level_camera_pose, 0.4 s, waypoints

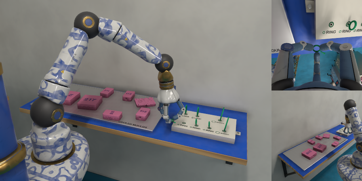R 150 539 921, 15 98 -10, 60 -17 -78, 19, tips 0 -18 132, 15 9 132, -15 9 132. Base. Camera 584, 0 40 92, 100 0 0
R538635480515598490560483422019t500500500i500500500m500500500 B500500500

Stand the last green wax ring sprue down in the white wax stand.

R540632481532593482591465480017t500501499i499500499m502499499
